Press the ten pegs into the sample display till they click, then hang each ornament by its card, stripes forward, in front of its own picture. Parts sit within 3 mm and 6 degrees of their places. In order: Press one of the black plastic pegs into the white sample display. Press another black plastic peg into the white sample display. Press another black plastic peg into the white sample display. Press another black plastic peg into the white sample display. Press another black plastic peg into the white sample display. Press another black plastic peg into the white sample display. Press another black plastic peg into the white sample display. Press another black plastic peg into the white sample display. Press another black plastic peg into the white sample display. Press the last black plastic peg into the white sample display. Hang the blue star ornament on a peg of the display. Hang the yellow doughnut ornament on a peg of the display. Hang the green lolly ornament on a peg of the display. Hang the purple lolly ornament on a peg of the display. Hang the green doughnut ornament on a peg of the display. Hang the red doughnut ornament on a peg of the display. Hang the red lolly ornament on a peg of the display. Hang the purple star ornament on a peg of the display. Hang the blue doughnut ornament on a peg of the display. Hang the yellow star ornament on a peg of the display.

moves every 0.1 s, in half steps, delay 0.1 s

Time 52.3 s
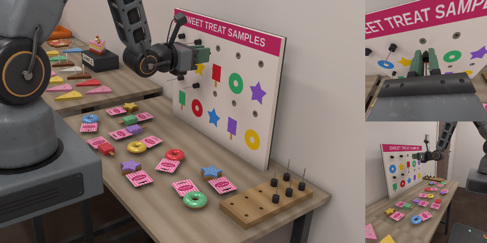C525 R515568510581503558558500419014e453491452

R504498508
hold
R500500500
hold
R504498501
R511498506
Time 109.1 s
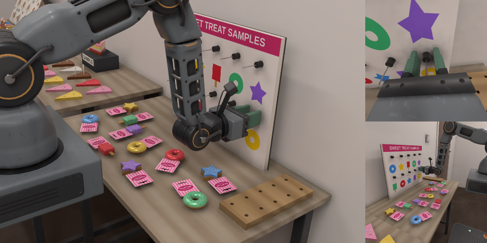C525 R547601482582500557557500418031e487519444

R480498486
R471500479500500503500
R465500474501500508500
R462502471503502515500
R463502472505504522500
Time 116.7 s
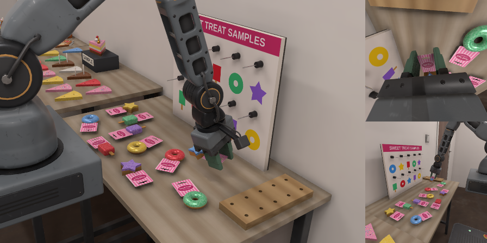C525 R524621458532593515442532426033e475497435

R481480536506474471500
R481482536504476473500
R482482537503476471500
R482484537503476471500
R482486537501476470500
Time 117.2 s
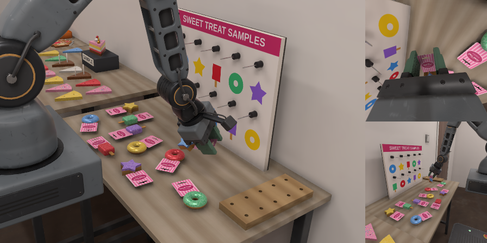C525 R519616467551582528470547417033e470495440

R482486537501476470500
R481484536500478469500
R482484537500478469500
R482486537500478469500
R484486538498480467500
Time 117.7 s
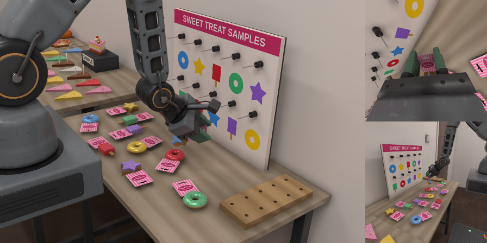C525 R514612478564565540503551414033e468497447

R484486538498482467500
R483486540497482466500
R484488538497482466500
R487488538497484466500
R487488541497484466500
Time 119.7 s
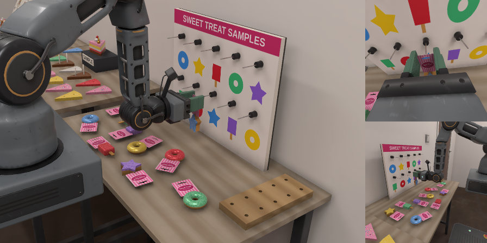C525 R511602508582500558558500418033e463519469

R506496502
R507498504499502502500
R509500505
R509500508
R509500508
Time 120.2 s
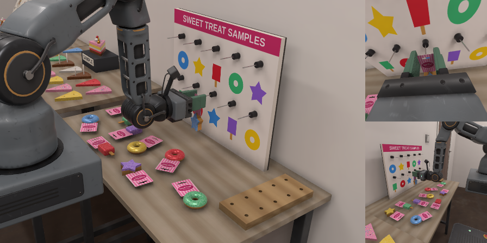C525 R513602510583501556556500417033e464518469

R514500509
R517500511
R517500511
R515500510
R512500507
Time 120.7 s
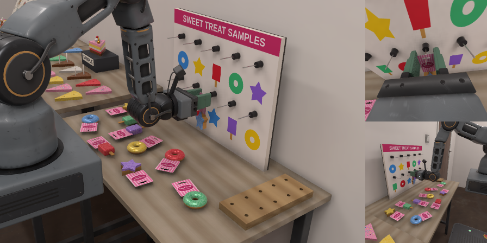C525 R517602512583501556556500417033e465519469

R508500506
hold
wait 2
R500502500
R500502500500500500529
R500502500
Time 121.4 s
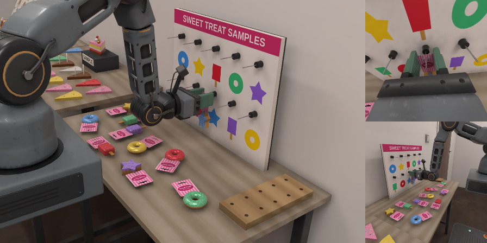C525 R518602513583501556556500417033e465519469

hold
hold
hold
hold
R498500499
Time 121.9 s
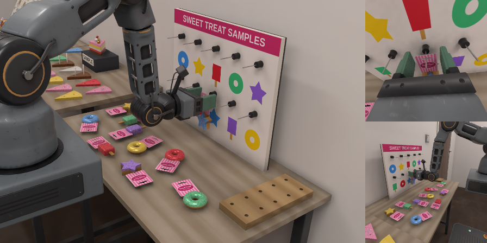C525 R518602513583501556556500417062e465520469

R492500494
R485500487
R474500481499498502500
R465502476495496506504
R461502475490494512500
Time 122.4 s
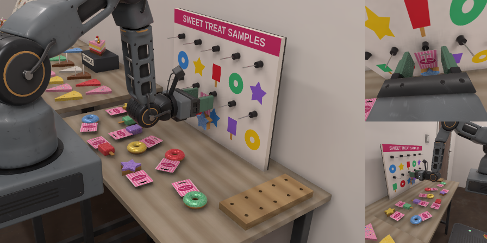C525 R514603510582503557557500418062e464517468

R462502477484494516500
R466504482481492520500
R469506487480490525500
R471506491478488526500
R471506491477488528500
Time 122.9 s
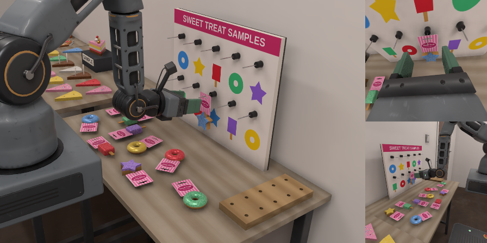C525 R504604505575526561563498423066e459506463

R468506495479488529500
R468506497480488530500
R469506500479488529500
R469504503479490529500
R466506506479492529500
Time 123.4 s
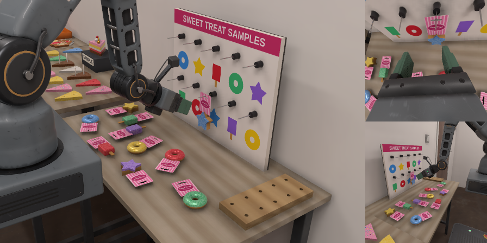C525 R496605505557556560572502430066e455495456

R468506507479492529500
R470508509477492531500
R471510510477494531500
R473512511474496528500
R475514511474498525500
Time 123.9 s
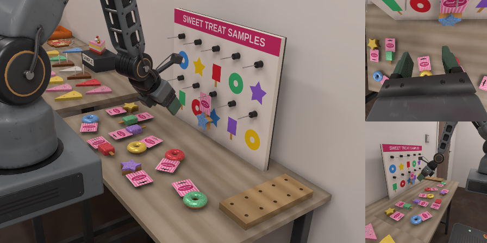C525 R488608507535579549575508434066e451491453

R477518509474498525500
R478524508472498524500
R481526508471498523500
R482528506469498521500
R486530504468496520500
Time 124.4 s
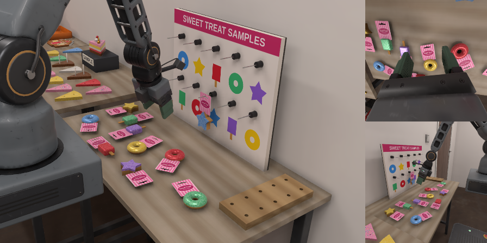C525 R482613509515595527574507433066e452495458

R490530500470496517500
R494526498474498515500
R494522498477498512500
R497516497484498507500
R498510499489498504500
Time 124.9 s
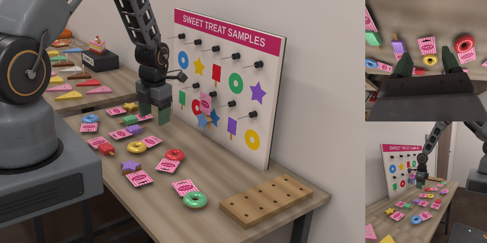C525 R480620509501600504575501434066e454503464

hold
R500502500
hold
hold
R500512500
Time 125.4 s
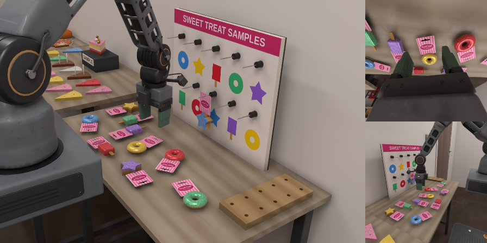C525 R480621509500600500575500434066e455504465

R502528501
R500550503
R500562503
R499562502
R500550500500500500500
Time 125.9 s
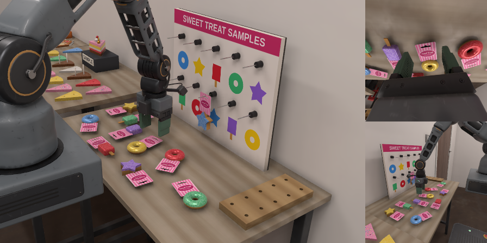C525 R480632509500600500575500434066e457513470

R500532500
R502516501
R500506500
hold
R500500500500500500463
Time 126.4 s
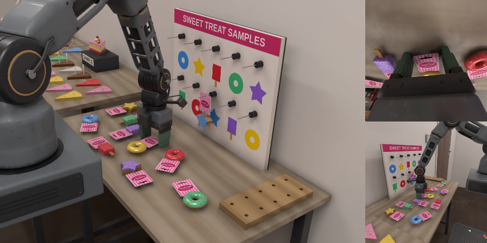C525 R480639510500600500575500434066e458516471

R500500500
hold
hold
hold
hold
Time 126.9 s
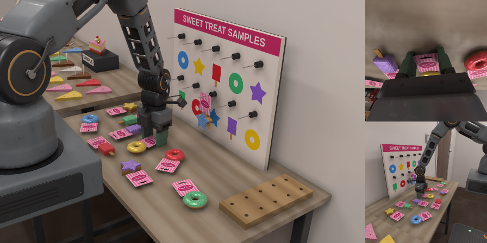C525 R480639510500600500575500434044e458516471

hold
hold
hold
hold
R500494500
R500486500
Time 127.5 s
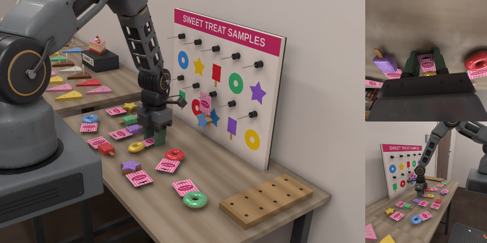C525 R480639510500600500575500434033e458516471

R501474498505500497500
R504462498509502495500
R507448498515502491500
R511440496520504488500
R516438490527504483500
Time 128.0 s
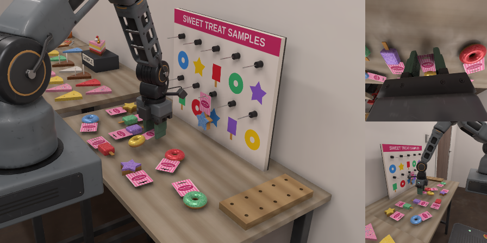C525 R481629509505599509575502434033e456505465

R522438482531502481500
R529442475531502479500
R535450470529502477500
R539458465528502476500
R546464460529504475500
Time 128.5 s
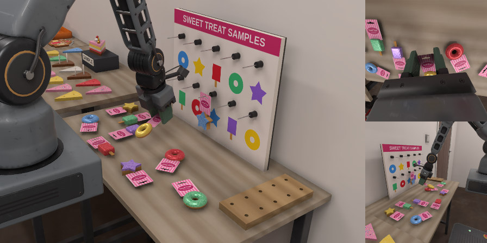C525 R488614503523591534574506433033e454492453

R550470455529504472500
R550476455525506469500
R548482457524506468500
R550484455524506468500
R553488455524508468500
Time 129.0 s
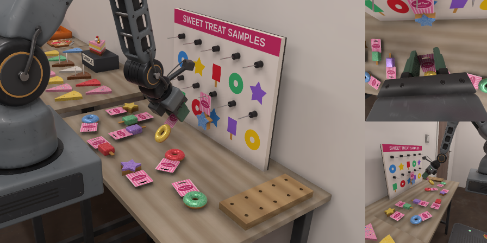C525 R501607492547571553573503431033e460491446

R554488456524510468500
R553492458524512468500
R554492456524512468500
R557494459523512469500
R561494464523512469500
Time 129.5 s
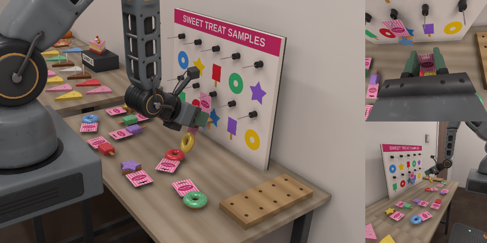C525 R515604480569541559566498425033e474501444

R563496471524512471500
R563496477526510472500
R559496489524508474500
R549496497521506478500
R537496502514502483500
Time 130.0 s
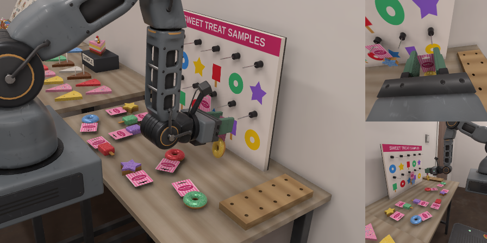C525 R531603474581509558558499419033e486515442

R523498503509500489500
R510498503
hold
hold
R500500500
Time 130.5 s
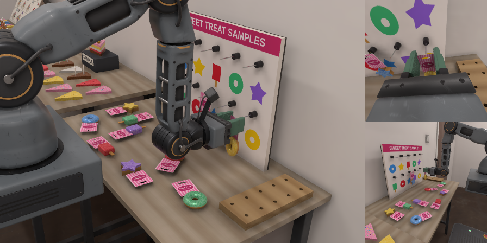C525 R535602474582500558558500418033e487518442

hold
R503498503501500498500
R506498502
R507498504
R506500505
R508500506
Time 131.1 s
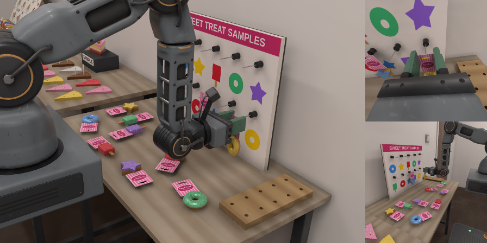C525 R536602475582499558558500418033e487518442

R509500508
R514500509
R517500511
R517500511
R514500511
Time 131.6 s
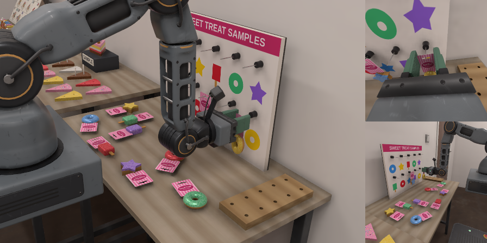C525 R540602477582499558558500418033e487519443

R511500509
R508500506
hold
hold
hold
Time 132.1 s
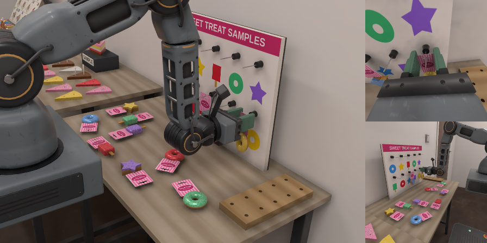C525 R542602479582499558558500418033e487519443

R500502500
R500504500500500500529
hold
hold
hold
hold
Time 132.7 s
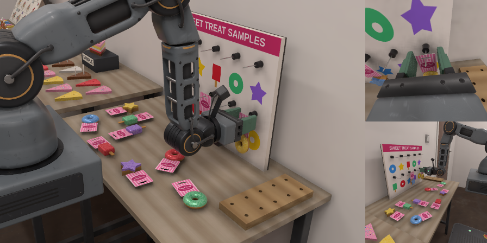C525 R542603479582499558558500418056e488520443

hold
R498500499
R492498494
R480498486
R462500477496500505500
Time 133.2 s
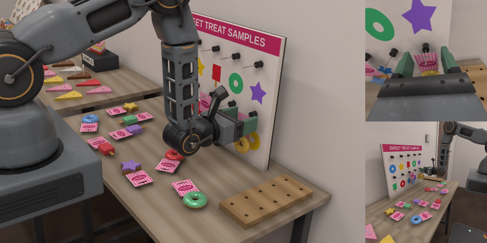C525 R540602477582500558558500418062e487519443

R444504467492500509504
R426504464490500515500
R412508469486498520500
R405510484482494524500
R400512498480490530500
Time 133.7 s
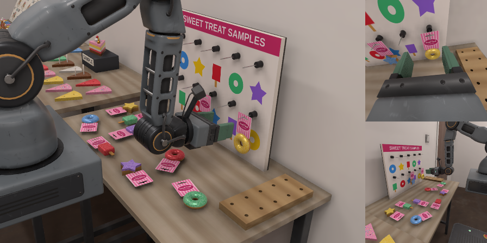C525 R520604470579518558559500419066e483510442

R405514515482486532500
R407514527483484533500
R414516538485484534500
R421514546485484534500
R430514554485486534500
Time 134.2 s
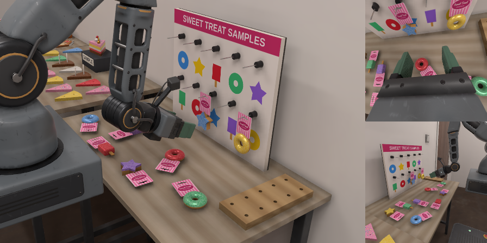C525 R496608478561549563568508427066e468499449

R436514559485486534500
R442516561482490534500
R447514565480492533500
R450514570478494533500
R454514574478498533500
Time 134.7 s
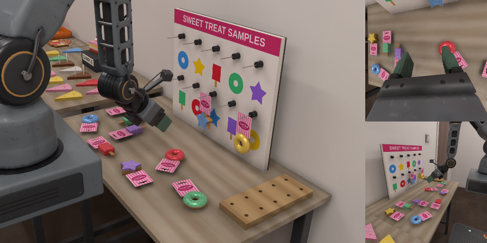C525 R481612495537574556570518431066e453492453

R459514578475500531500
R462514583473502530500
R469514588470502527500
R475514591470504524500
R479514594471506520500
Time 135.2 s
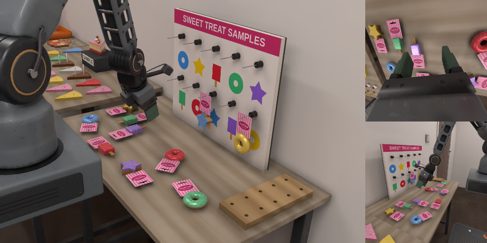C525 R472616518516592535564518425066e447496462

R482514597469506516500
R488514599469504516500
R495514597470502514500
R500514588474502512500
R503512575480502509500
